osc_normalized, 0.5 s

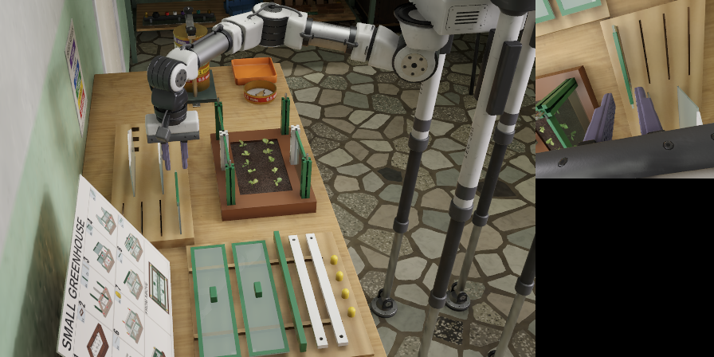R 831 143 167, 0 0 -100, 100 -1 0, 26. Base. Camera 830 1316 1013, -14 -78 -61, -99 17 1

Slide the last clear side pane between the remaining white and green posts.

[0.013, 0.003, -0.119, 0.000, 0.000, 0.000, 0.52, 0.000, 0.000, 0.000]
